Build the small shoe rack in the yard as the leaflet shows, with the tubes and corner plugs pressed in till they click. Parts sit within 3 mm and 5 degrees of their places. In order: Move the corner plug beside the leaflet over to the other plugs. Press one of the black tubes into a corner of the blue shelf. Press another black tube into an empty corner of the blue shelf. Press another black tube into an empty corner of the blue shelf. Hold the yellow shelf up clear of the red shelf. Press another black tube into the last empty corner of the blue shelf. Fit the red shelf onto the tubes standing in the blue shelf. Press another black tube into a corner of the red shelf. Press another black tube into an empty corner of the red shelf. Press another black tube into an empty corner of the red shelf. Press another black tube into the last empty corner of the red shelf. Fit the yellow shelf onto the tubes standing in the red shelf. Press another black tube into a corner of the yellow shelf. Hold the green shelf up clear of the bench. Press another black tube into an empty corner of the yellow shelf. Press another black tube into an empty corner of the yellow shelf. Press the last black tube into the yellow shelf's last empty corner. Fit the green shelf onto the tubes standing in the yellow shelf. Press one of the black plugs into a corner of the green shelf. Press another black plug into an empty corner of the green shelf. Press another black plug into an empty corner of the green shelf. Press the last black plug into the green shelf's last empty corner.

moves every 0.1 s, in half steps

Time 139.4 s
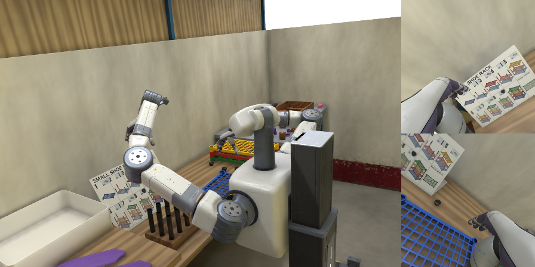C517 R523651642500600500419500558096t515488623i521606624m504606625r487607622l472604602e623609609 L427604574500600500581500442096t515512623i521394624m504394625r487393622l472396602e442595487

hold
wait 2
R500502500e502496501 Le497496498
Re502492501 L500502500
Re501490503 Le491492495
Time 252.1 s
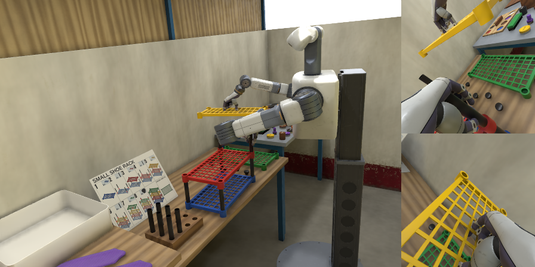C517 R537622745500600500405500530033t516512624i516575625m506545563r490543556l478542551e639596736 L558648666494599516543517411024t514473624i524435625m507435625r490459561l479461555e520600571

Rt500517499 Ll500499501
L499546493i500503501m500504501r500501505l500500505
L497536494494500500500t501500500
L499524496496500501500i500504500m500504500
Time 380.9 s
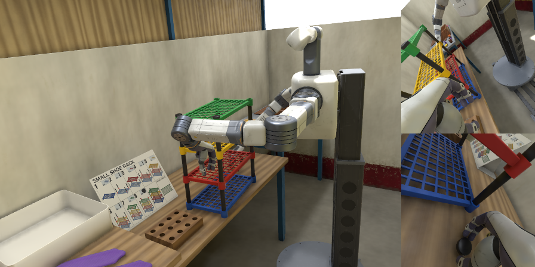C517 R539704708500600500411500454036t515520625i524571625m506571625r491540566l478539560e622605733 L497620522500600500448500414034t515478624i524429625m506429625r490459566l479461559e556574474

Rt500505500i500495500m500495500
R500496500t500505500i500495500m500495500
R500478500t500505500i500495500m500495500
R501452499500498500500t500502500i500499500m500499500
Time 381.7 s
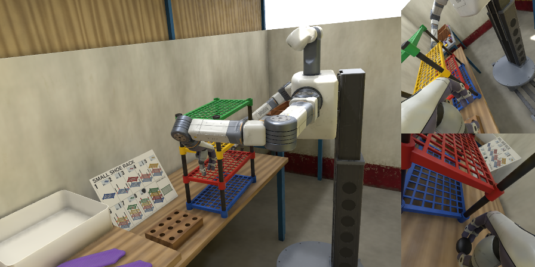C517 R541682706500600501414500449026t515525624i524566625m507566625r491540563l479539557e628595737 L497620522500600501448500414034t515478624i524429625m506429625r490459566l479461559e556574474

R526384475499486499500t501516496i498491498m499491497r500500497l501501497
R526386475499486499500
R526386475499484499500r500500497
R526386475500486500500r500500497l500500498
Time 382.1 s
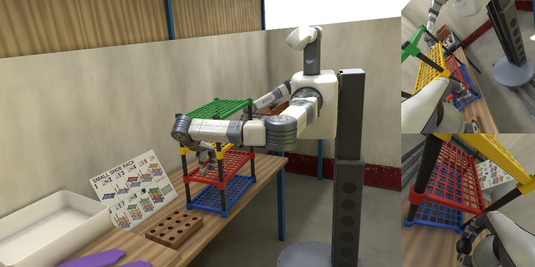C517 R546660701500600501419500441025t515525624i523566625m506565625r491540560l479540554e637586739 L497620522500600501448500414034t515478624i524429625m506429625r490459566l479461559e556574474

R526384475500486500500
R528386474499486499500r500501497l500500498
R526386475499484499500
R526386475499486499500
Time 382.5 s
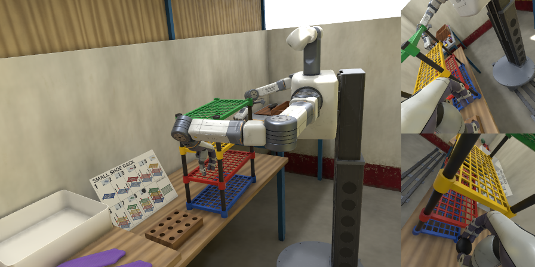C517 R552637696500600501425500434025t515525624i523566625m506565625r491541557l479540552e644579739 L497620522500600501448500414034t515478624i524429625m506429625r490459566l479461559e556574474

R526386475499486499500m500492498r499501499l500501499
R526386475499486499500
R525386477499486499500
R526384475500486500500m500492497r500502499l500501499
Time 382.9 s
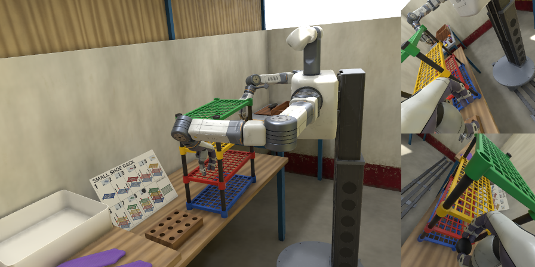C517 R557615691500600500431500427025t515525624i523566626m506565626r490541556l479541551e648575738 L497620522500600501448500414034t515478624i524429625m506429625r490459566l479461559e556574474

R526386475500486500500
R526386475499486499500e483480502 Le500502500
R525386474499484499500
R523384472499484499500
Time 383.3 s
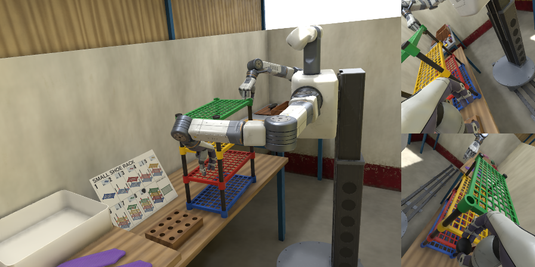C517 R561596687500600500438500422025t515525624i523566626m506565626r490543556l478542551e645572739 L497620522500600500448500414034t515478624i524429625m506429625r490459566l479461559e556574474

R518390461500484500500
R508402448500484500500e431474503
R491426426499482499500e408468499
R475454413500482497500
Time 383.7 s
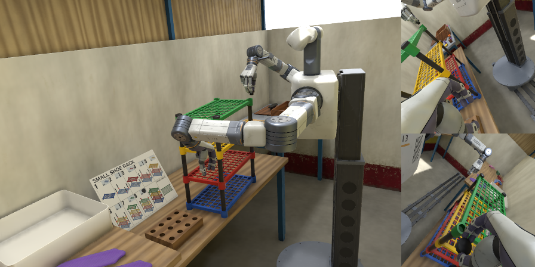C517 R563575675500600500448500414025t515525624i523566626m506565626r490543556l478542551e632567739 L497620522500600500448500414034t515478624i524429625m506429625r490459566l479461559e556575474

R468482420499486499500
R473498440500492500500
R485504470
R496502490
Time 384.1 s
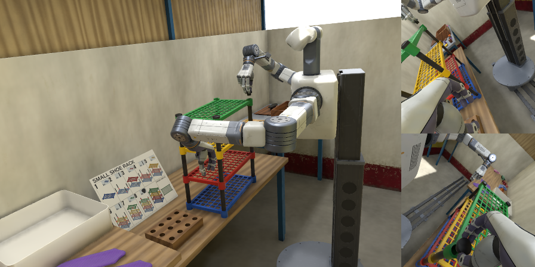C517 R558574665500600501453501412025t515525624i523566626m506565626r490543556l478542551e618564738 L497620522500600500448500414034t515478624i524429625m506429625r490459566l479461559e556574474

hold
hold
hold
hold
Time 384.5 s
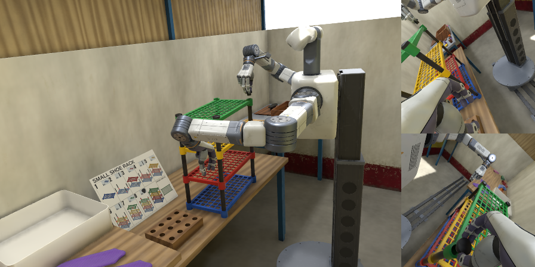C517 R558574665500600500453500412025t515525624i523566626m506565626r490543556l478542551e618565738 L497620522500600500448500414034t515478624i524429625m506429625r490459566l479461559e556574474

R500508500t500516496
R499516499
R499522499
R499522499
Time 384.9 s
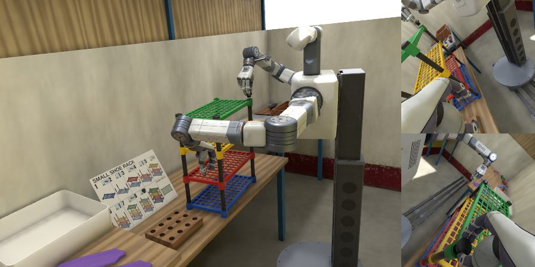C517 R558577665500600500453500412025t515525624i523566625m506565626r490543556l478542551e618566738 L497620522500600500448500414034t515478624i524429625m506429625r490459566l479461559e556574474

R500524500
R500526500
R501520501
hold
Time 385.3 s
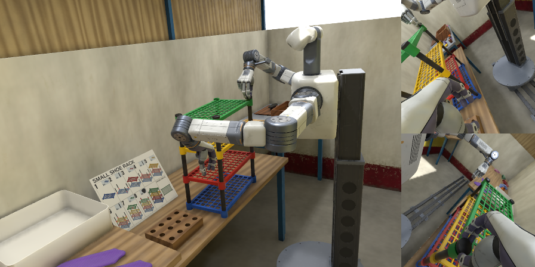C517 R558581665500600500453500412025t515525624i523565625m506565626r490543556l478542551e620567738 L497620522500600500448500414034t515478624i524429625m506429625r490459566l479461559e556574474

R500502500
hold
hold
R500502500t500508498i500496499m500496498
R500506500t500501500i500499500m500499500
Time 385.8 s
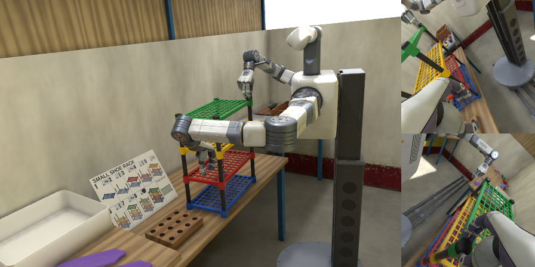C517 R558582665500600500453500412026t515525624i523566626m506565626r490543556l478542551e620568738 L497620522500600501448500414034t515478624i524429625m506429625r490459566l479461559e556574474

Rt500498500i500502500m500502500
R500500500t500496500i500505500m500504500
R500488500t500492500i500510500m500511500r500499502l500499501
R501476501m500510500r500497503l500498505
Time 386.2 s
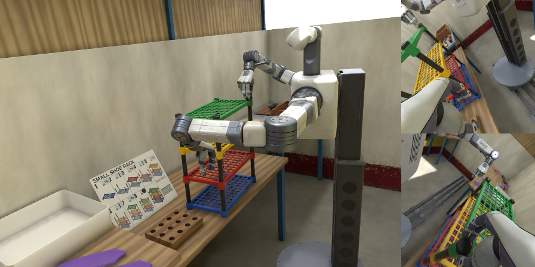C517 R558582665500600500453500412035t514520625i524571626m506570626r490543556l478541551e620568739 L497620522500600500448500414034t515478624i524429625m506429625r490459566l479461559e556574474

R504472507t501498500i500505500m500506500r500499505l500499504
R508478514r500499503l501498504
R515490527m500499500r500501505l501499504
R519502534t500501500r500499505l501499504
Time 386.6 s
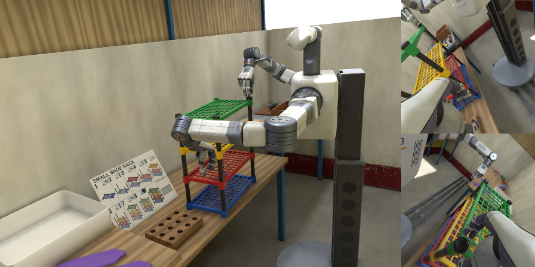C517 R559577666500600500453500412043t515518625i524576626m506576626r490541561l478539555e622567739 L497620522500600501448500414034t515478624i524429625m506429625r490459566l479461559e556574474

R515512527r500499505l500501503
R507520513r500500502l500500502
R499530501503498497500r500500501l500500501
R499538499506498497500e504500499
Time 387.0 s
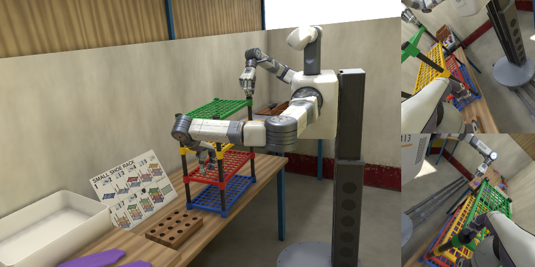C517 R561579671499600500453500412042t515518625i524575625m506575625r490541566l479539559e626568739 L497620522500600501448500414034t515478624i524429625m506429625r490459566l479461559e556574474

R499546499507500496500
R498550504m501503501
R498542507m501505502
R498532510506498492500i501506503m501507503
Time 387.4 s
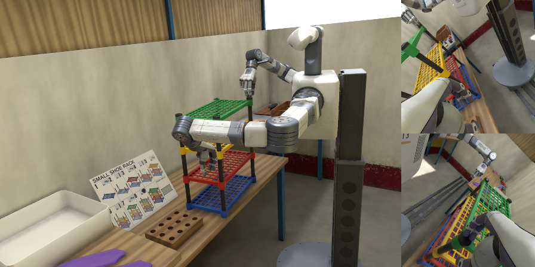C517 R561580670498600500452499412038t515518625i523571623m506571623r490540566l479539560e628568739 L498620521499600501448500414034t515478624i524429625m506429625r490459566l479461559e556575474

R500512508504498493500i501507503m501508503
R498494504502498496500i501507503
R494486494i501506502m501506502
R489484480
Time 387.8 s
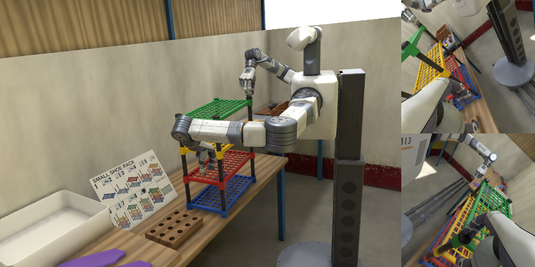C517 R561579670500600499453499412045t515518625i524578626m507578626r490540566l479539560e626568739 L497620522500600500448500414034t515478624i524429625m506429625r490459566l479461559e556575474

R484492468i500499500m500499500
R482506467i499497499m499497499
R489524480m499496499
R496534493i500498499
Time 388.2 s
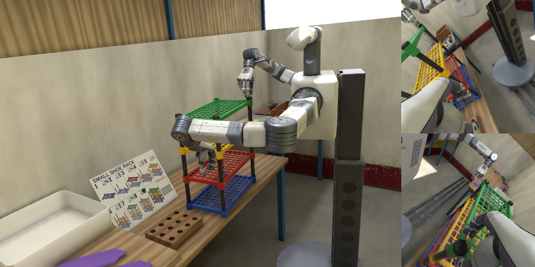C517 R558578665500600500454500411044t515518625i524576626m507577626r490540566l479539560e620567738 L497620521500600501448500414034t515478624i524429625m506429625r490459566l479461559e556575474

R500526500
hold
R500502500
hold
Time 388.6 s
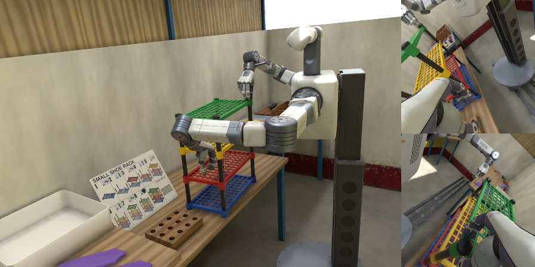C517 R558582665500600500453500412042t515518625i524575625m506575625r490540566l479539560e621568739 L497620522500600500448500414034t515478624i524429625m506429625r490459566l479461559e556575474

hold
hold
R500502500t500505500i500495500m500495500
R500504500
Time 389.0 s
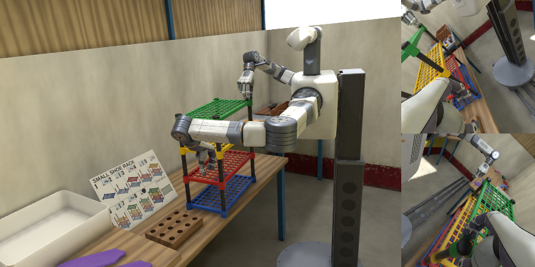C517 R558583665500600500453500412040t515519625i524574625m506574625r490540566l479539560e621568739 L497620522500600500448500414034t515478624i524429625m506429625r490459566l479461559e556575474

Rt500505500i500495500m500495500
Rt500505500i500495500m500495500
Rt500505500i500495500m500495500
Rt500499500i500495500m500495500
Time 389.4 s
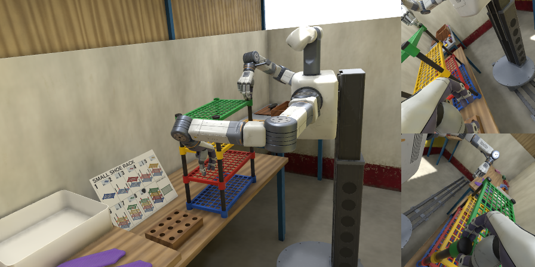C517 R558583665500600500453500412029t515524625i524567626m506568626r490540566l479539560e621568739 L497620522500600500448500414034t515478624i524429625m506429625r490459566l479461559e556575474

Rt500502500i500499500m500499500
Rt500508498i499498499m500497498r500500499l500500499
R500496500t501516496i499496498m500495497r500500497l501500497
R500492500t502519495i499493498m500493497
Rt501517495r500500497l501501497
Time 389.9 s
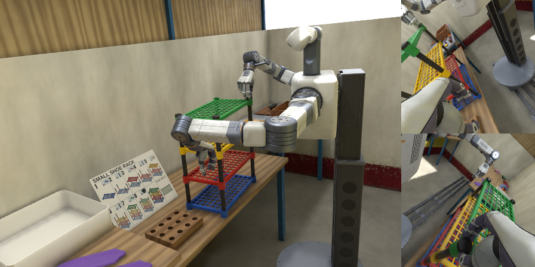C517 R558582665500600500453500412026t515526624i524567625m506567625r490540563l479539557e621568739 L497620522500600500448500414034t515478624i524429625m506429625r490459566l479461559e556575474

R499494499t501516496i499492498m500492497r500500497l501501497
hold
Rr500500497l500500498
R500498500
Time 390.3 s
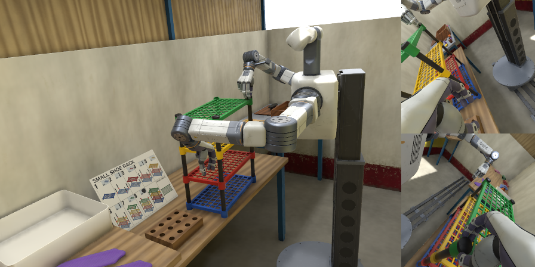C517 R558582665500600500453500412026t515526624i524567625m507567625r491540560l479540554e620568739 L497620522500600500448500414034t515478624i524429625m506429625r490459566l479461559e556575474

Rr499500497l500500498
hold
R500504500t501508498i499496499m500496499r500500499
R500508500t500499500i500499500m500499500r501500501l500500501
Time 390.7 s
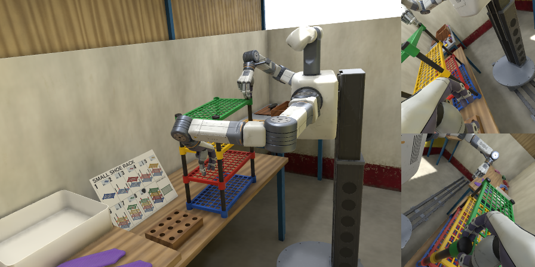C517 R558582665500600500453500412026t515526624i524567625m507567625r490540558l479540552e620568739 L497620522500600500448500414034t515478624i524429625m506429625r490459566l479461559e556575474

R500510500t500498500i500502500m500502500
Rt500496500i500505500m500504500
R500488500t500491500i500511500m500511500r500500502l500500502
R500462500t500485500i500515500m500516500r499500503l500500503
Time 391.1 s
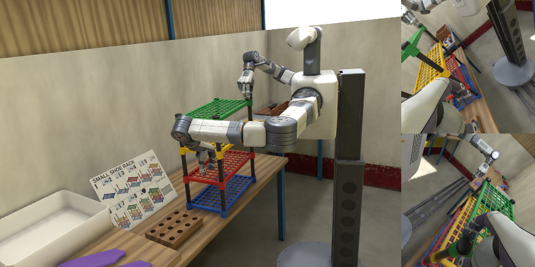C517 R558581665500600500453500412041t515518624i524575625m507575625r491540560l479540554e620568739 L497620522500600500448500414034t515478624i524429625m506429625r490459566l479461559e556575474

R497444511t500488500r499500504l500500503
R495440532r499500504l500500503e499480499
R491452563t500498500r500501503e514486500
R489470596r500500502l500500502e531496504
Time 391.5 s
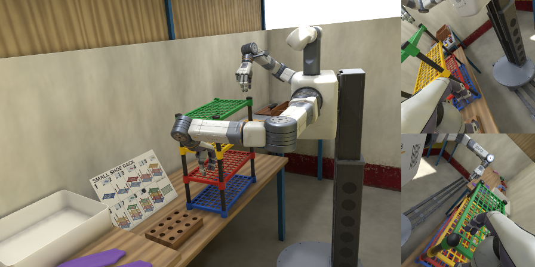C517 R557571673500600500453500412060t515509624i524584625m507585625r490540564l478540558e620565738 L497620522500600501448500414034t515478624i524429625m506429625r490459566l479461559e556575474

R482496614500504500500r500500502
R473520614500508500500
R464550598501518499500
R456576575501530499500l501499501
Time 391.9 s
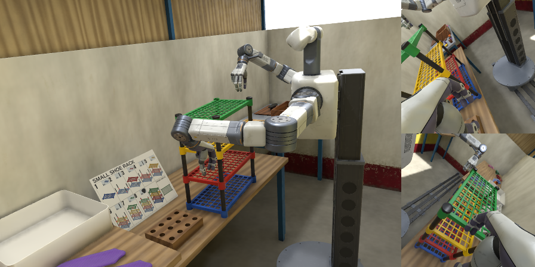C517 R551577694501600500446500416061t515509624i524584625m507585625r490540566l478540559e627568739 L497620522500600500448500414034t515478624i524429625m506429625r490459566l479461559e556575474

R453596555503538500500
R454606544501542501500
R452610540501542501500
R451612538501540501500
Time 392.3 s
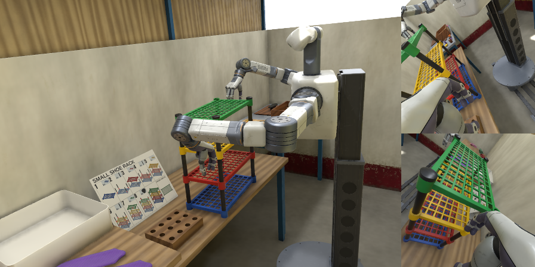C517 R543594702501600500428500431060t515509624i524584625m507585625r490540566l479539560e632573740 L497620522500600501448500414034t515478624i524429625m506429625r490459566l479461559e556575474

R450610537501540501500
R450610537501540501500e500516500
R450612537500542503500e493518498
R450612537500542503500e484522498
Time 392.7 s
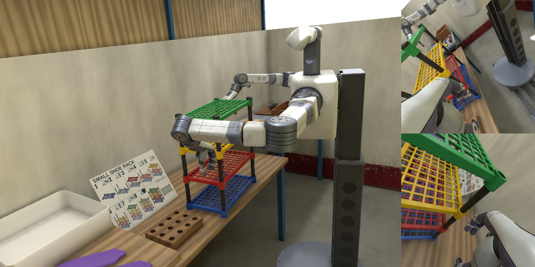C517 R533618710501600500411501455060t515509624i524584625m507585625r490540566l479539560e633577740 L497620522500600501448500414034t515478624i524429625m506429625r490459566l479461559e556575474

R450614537500542503500e479524498
R448612538501540501500
R447610537501540501500
R448610535500540500500
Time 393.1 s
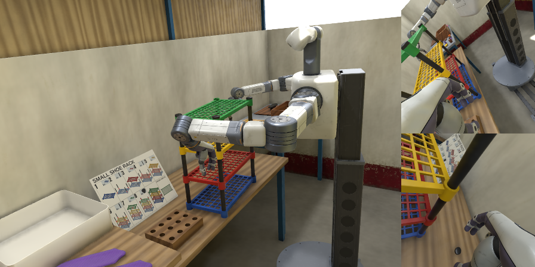C517 R523640718501600500402501481060t515509624i524584625m507585625r490540566l479539560e627582739 L497620522500600500448500414034t515478624i524429625m506429625r490459566l479461559e556574474

R448612535499542501500
R448612535500542503500
R448612535501540501500
R448612535501540501500e438544479
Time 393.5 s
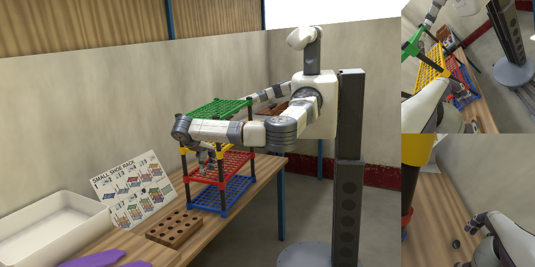C517 R514661725501600500400501507060t515509624i524584625m507585625r490540566l479539560e618591737 L497620522500600500448500414034t515478624i524429625m506429625r490459566l479461559e556574474

R448610535501540501500e436548473
R447610537501540501500
R448610535501542501500
R448608535500542503500
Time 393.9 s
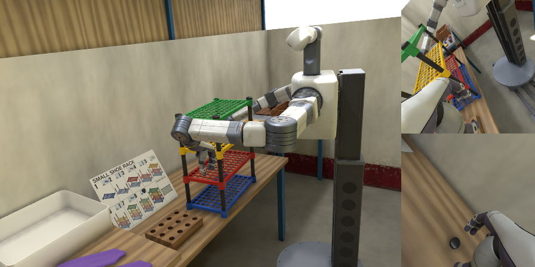C517 R504683733501600500406501534060t515509624i524584625m507585625r490540566l479539560e605601730 L497620522500600500448500414034t515478624i524429625m506429625r490459566l479461559e556575474

R454598530500536503500
R461574523501528501500
R474546514501518501500
R486520505
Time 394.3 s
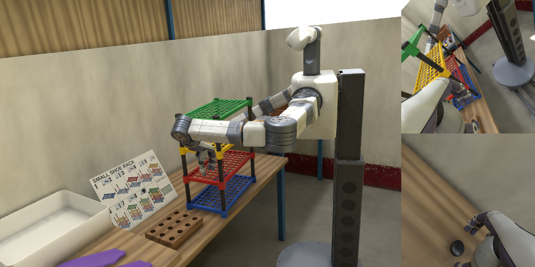C517 R498696737501600500413501549060t515509624i524584625m507585625r490540566l479539560e594611721 L497620522500600500448500414034t515478624i524429625m506429625r490459566l479461559e556575474

hold
hold
hold
R500514500t500505500i500495500m500495500
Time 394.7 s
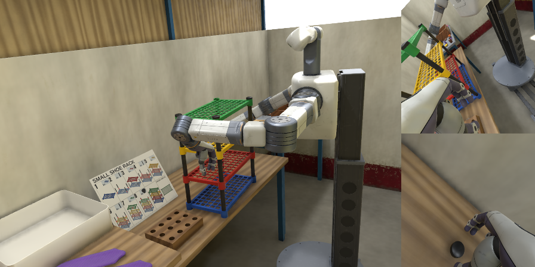C517 R498696737500600500413500549060t515509624i524584625m507585625r490540566l479539560e593611720 L497620522500600500448500414034t515478624i524429625m506429625r490459566l479461559e556575474

R501528501
R501536501t500505500i500495500m500495500
R500532500t500504500i500495500m500495500
R499524499t500504500i500495500m500495500
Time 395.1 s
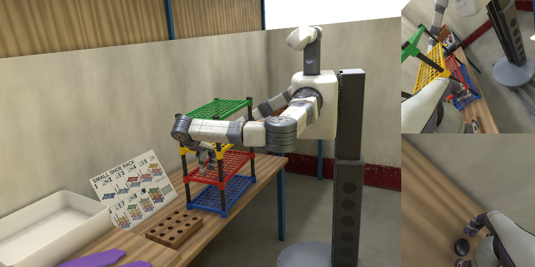C517 R498702738500600500413500549048t515515625i524577625m507578625r490540566l479539560e592614717 L497620522500600500448500414034t515478624i524429625m506429625r490459566l479461559e556575474

R500514500t500504500i500495500m500495500
R500506500t500504500i500495500m500495500
Rt500504500i500495500m500495500
Rt500504500i500495500m500495500
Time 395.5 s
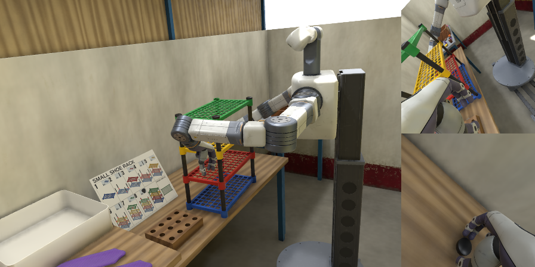C517 R498704738500600500413500549037t515519625i524571625m507572625r490540566l479539560e591615716 L497620522500600500448500414034t515478624i524429625m506429625r490459566l479461559e556575474

Rt500504500i500495500m500495500
Rt500505500i500495500m500495500
R500496500t500505500i500495500m500495500
R500476500t500505500i500495500m500495500
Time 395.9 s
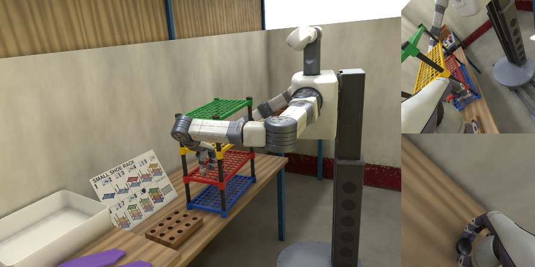C517 R498703738500600500413500549028t515523625i524566626m507566626r490540566l479539560e591615716 L497620522500600500448500414034t515478624i524429625m506429625r490459566l479461559e556575474

R500448500t500502500i499499500m500499500e515468530
R500416500t500508498i499497499m499498499r500500499l500500499
R500392500500498500500t501515496i499495498m499495497r500500497l500500497
R500380500500496500500t501518496i499492498m499493497l501500497
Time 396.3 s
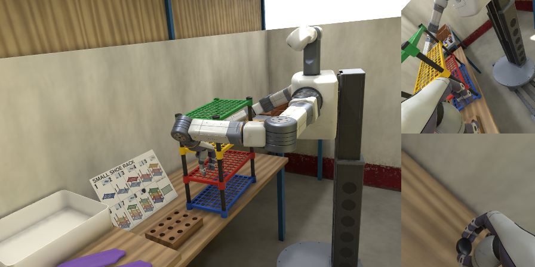C517 R498687738500600501413500549026t515525624i524566625m506566625r490540564l479539558e595608723 L497620522500600501448500414034t515478624i524429625m506429625r490459566l479461559e556575474

R500374500t501516496r500500497
R500372500499496499500t501516496i499491497m500492497r500500497l501501497e523440533
R499372499499494499500e519440529
R500374500499494499500r500500497e516446523
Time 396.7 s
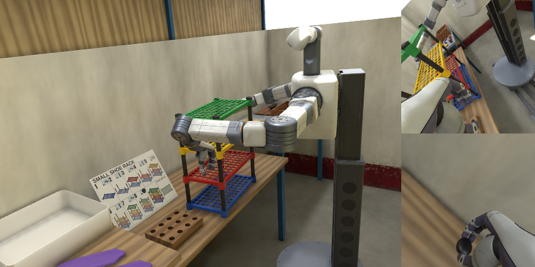C517 R498662738500600500411500546025t515525624i524565625m506566625r490540561l479540555e600597730 L497620522500600501448500414034t515478624i524429625m506429625r490459566l479461559e556575474

R500376500500494500500i498491498r500500497l500500498e516448520
R500374500500496500500
R500374500500496500500r500501497l500500498
R500372497499494499500
